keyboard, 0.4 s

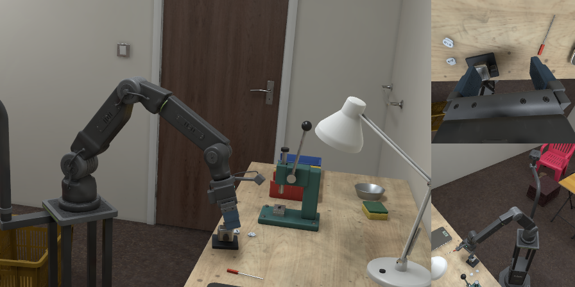R 83 599 1447, 30 94 -13, -1 -14 -99, 94. Camera 699, 2 26 97, 100 -6 0

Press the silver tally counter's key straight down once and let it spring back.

> f19
